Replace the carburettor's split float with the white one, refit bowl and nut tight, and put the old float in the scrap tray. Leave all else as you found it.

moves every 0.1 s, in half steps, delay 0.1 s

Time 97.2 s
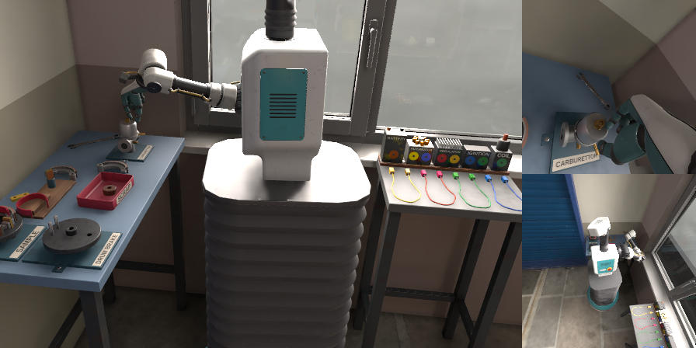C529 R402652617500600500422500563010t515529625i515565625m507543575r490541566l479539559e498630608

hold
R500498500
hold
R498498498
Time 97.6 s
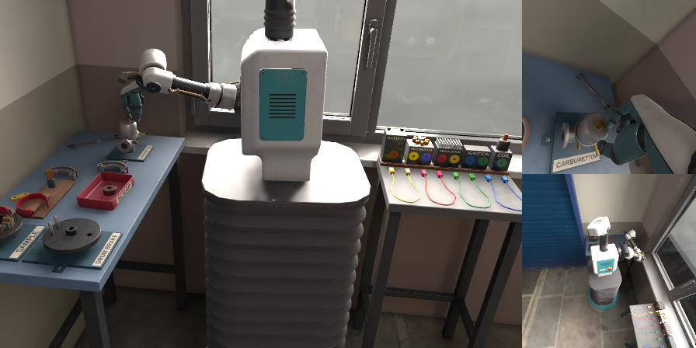C529 R402652617500600500422500563010t515529625i515565625m507543575r490541566l479539559e498630607

hold
hold
hold
R482496513
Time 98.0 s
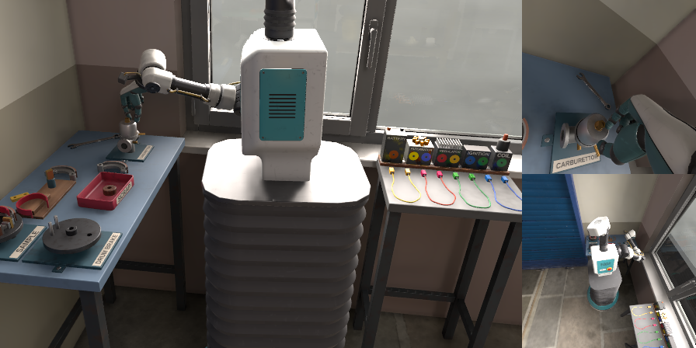C529 R402652617500600500422500563010t515529625i515565625m507543575r490541566l479539559e498630607

R465496521
R450498502
R455498465
R484498444
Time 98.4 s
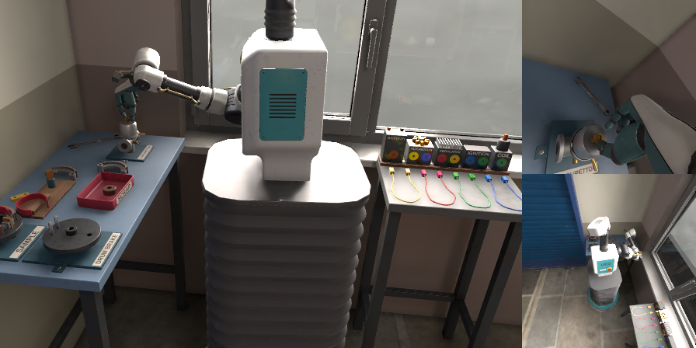C529 R396652619500600500422500563013t511526625i515565625m507543575r490541566l479539559e491634602

R516496449t508505499
R544496493t505505499
R549496533t501501500
R520496551
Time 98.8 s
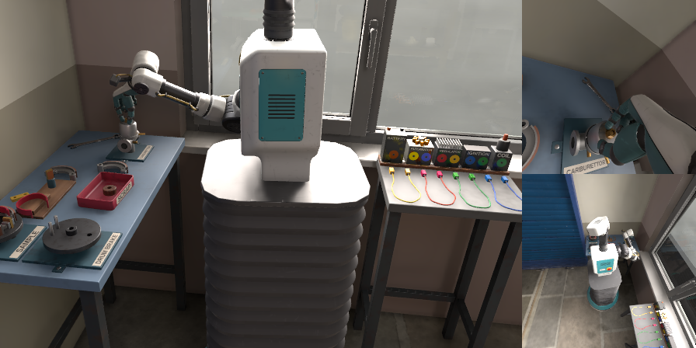C529 R398652613499600500422500562010t516529624i516566626m507543575r490541566l479539559e490638597

R485498542
R456496501t499500500
R453496461
R482496443
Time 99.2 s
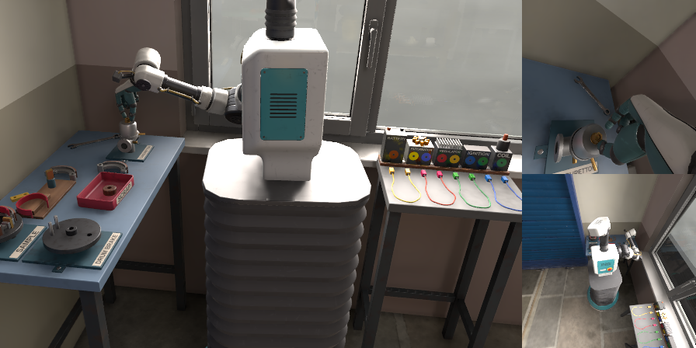C529 R396652619500600500422500563012t512527624i515565625m507543575r490541566l479539559e491634602

R517496451t508504500
R544498495
R549498533t501501500
R520496551
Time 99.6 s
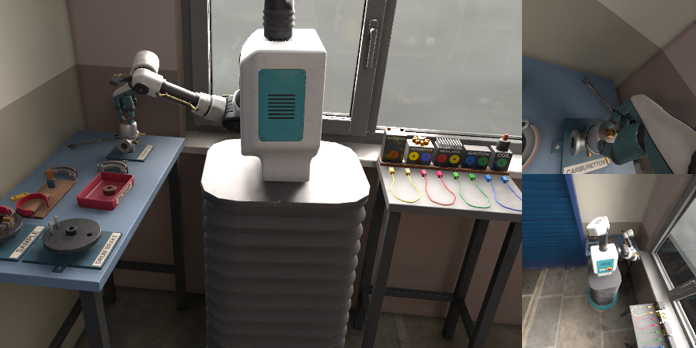C529 R399652614499600500422499562012t516529624i516568626m507543575r490541566l479539559e494635602

R485498542
R456496501
R453496461
R482496445
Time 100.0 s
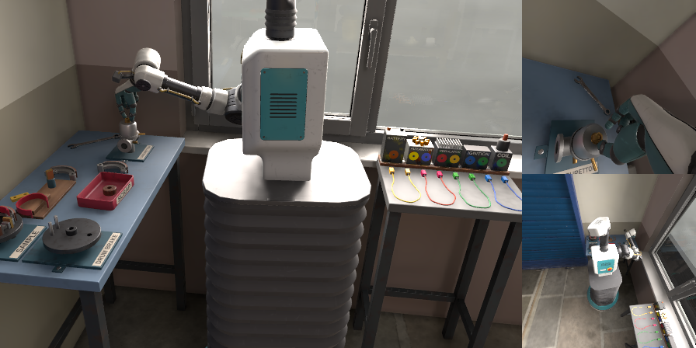C529 R395652618500600500422500563013t508526625i515565625m507543575r490541566l479539559e488637599

R517496451
R544496493t505505499
R549498531t501501500
R520496549
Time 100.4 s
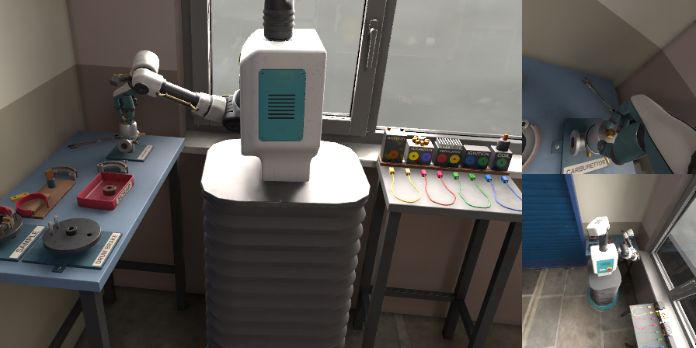C529 R399652614499600500422499562011t516529624i516568626m507543575r490541566l479539559e494635602

R485498542
R456496503
R453496463
R482496445
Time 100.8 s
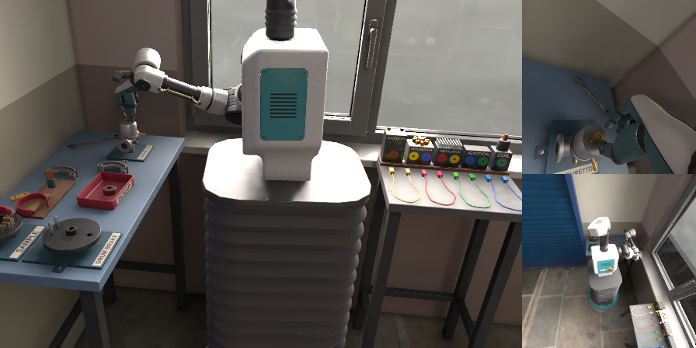C529 R396652619500600500422500563012t512527625i515565625m507543575r490541566l479539559e491634602

R517496451
R544496495t504504499
R549498533
R518496549
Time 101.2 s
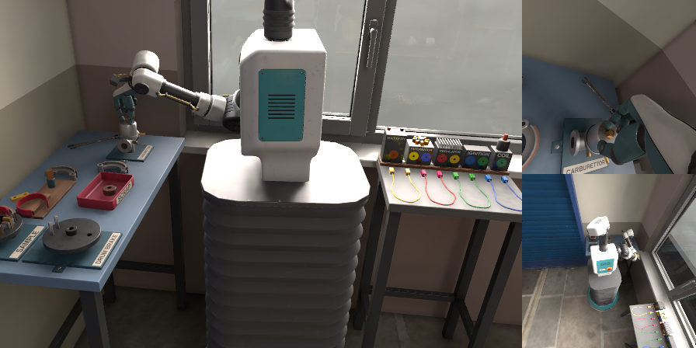C529 R398652613499600500422500562011t515529624i516566626m507543575r490541566l479539559e490638598

R485498542t499500500
R456496501
R453496463
R482496443
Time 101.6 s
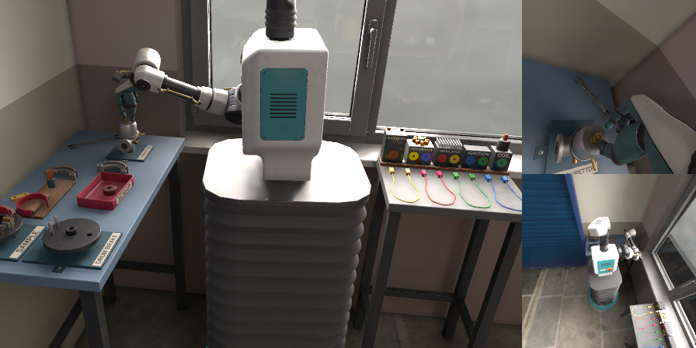C529 R396652619500600500422500563011t511528624i515565625m507543575r490541566l479539559e491634602

R516496449t510502501
R544496491t511505500
R549498529t503501500
R525496539t499500500
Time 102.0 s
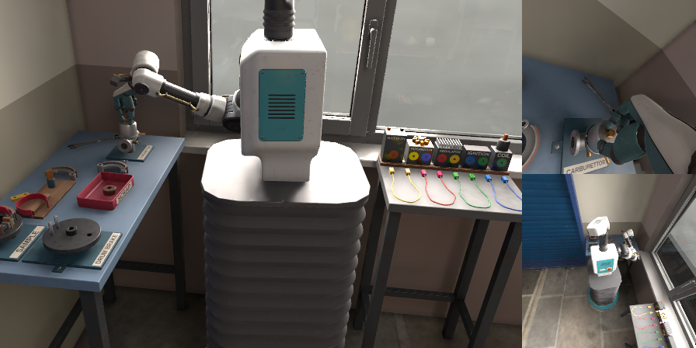C529 R398652613499600500422499562011t517529624i516566626m507543575r490541566l479539559e490638597

R499498524
R480496501
R477496483
R485496482
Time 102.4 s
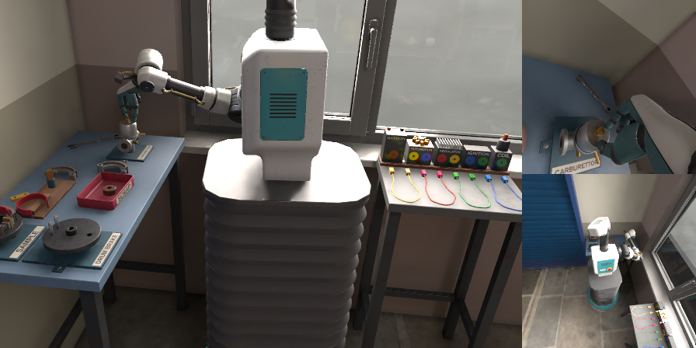C529 R398652617500600500422500563010t515529625i515565625m507543575r490541566l479539559e493634603

hold
hold
hold
hold
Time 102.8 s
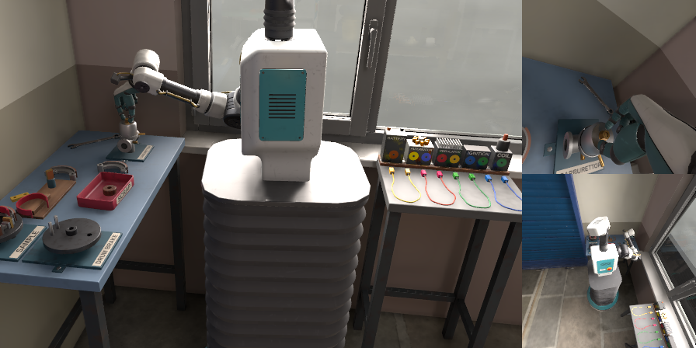C529 R397652616500600500422500563010t515529625i515565625m507543575r490541566l479539559e491636600

hold
R502494496
hold
hold
hold
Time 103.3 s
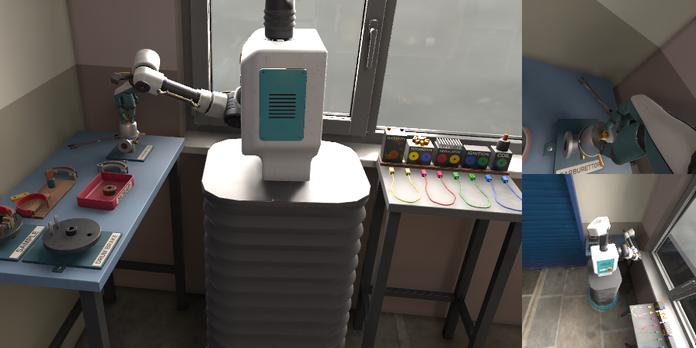C529 R397652616500600500422500563010t515529625i515565625m507543575r490541566l479539559e491636600

R502498498500490500500
R502498496500480500500t500506500i500496500
R502496498500472500500
R502496498500472500500i500496500
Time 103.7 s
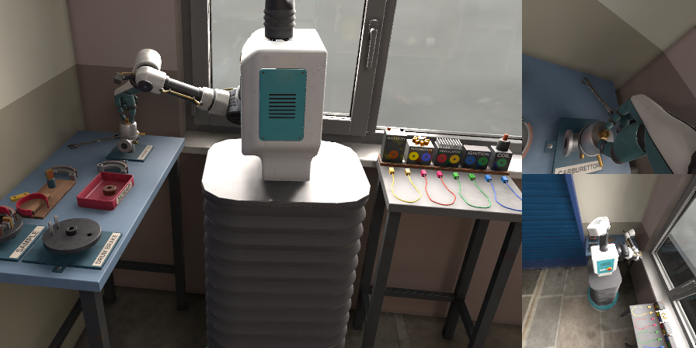C529 R397652615500600500417500556006t515532625i515563625m507543575r490541566l479539559e492634602

R502496500500478500500t500505500i500495500
R502498498t500501500i500497500
R500498498500502500500t501510497i502490497m500500499r500500499l500500499
R500500496500512500500t502520492i504481492m500500497r500500497l500500497
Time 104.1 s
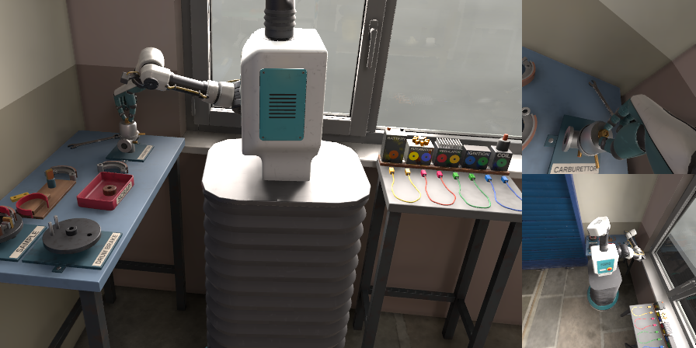C529 R398652616500600500411500546002t515535625i515561626m507543575r490541566l479539559e496629608

R500498498500526500500t503528487i505473487
R500498498500538500500i504474488m500500497r500500497
R500498496500546500500t503527488i504473488m500500497r500500497l501501498
R500496496502548500500t504527488m500500497l501501498
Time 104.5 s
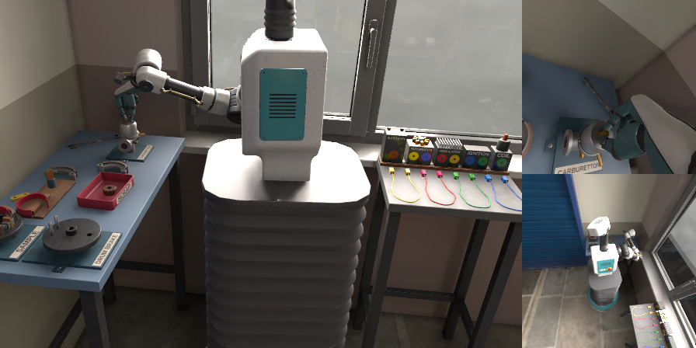C529 R397652616500600499421500561000t514537624i517559625m507544571r490540563l479540556e493634603

R500496498502548500500t506527488m500500497r500500497l501501498
R502498500500548500500t508527488i505474488m500500497l500500498
R504496500500546500500t510528488m500500497r500501497l500500498
R504496500500546498500
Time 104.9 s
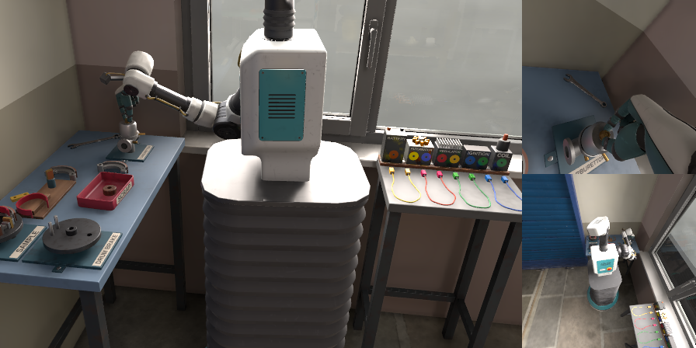C529 R397652615499600499446500584000t510537624i516558625m507544567r490541559l479541553e482642589

R504498500502548498500t511528488m500500497r500501498l500501498
R504498498502546498500
R504496498500532500500t512528488m500501498r500501498
R504496500500518500500t510521492i502481492r500501499
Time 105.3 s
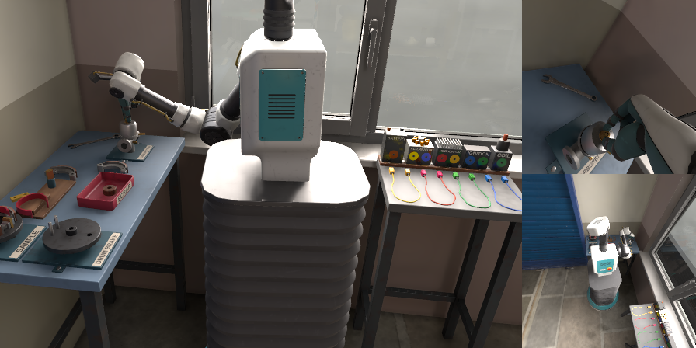C529 R397652615500600500470500595000t509537624i517558625m507544564r490542557l478541551e475643581

R504496500500504500500t504507498i500493498m500500501r500500501
Rt501499500i501501500l500500501
Rt501497500i501503500
R506496498500498500500t501496500i500505500
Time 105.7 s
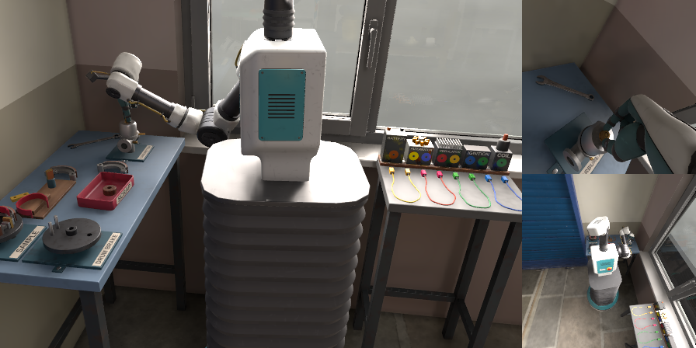C529 R397652616500600500474500596003t509534624i517561626m507544565r490542558l478541552e473643580

Rt504491500i499508500m500499504r500500502l501498503
Rt504493501i498508500m500500506r500500504l500499503
Rt504496500i499503500m500500506r500499503l500498505
R500496498m499500505l500499504
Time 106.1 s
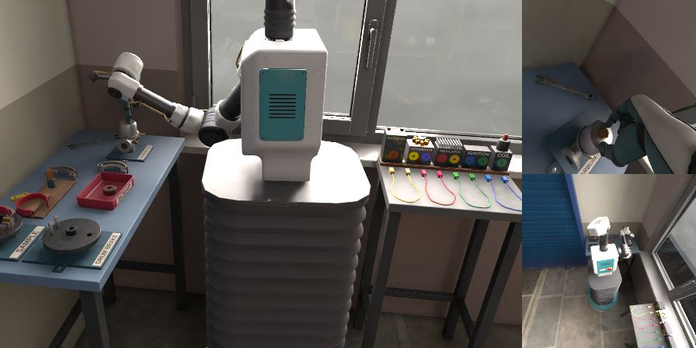C529 R398652616500600500473500596014t513526624i515569625m507544570r490541561l478540556e474643580

R500492498r500500502l501499504
R500476498t501500500m500500502r500500502l501500502
R502456498500498500500t500493501i499506500m500500502
R502434498500486500500t500489501i499510500r499500502
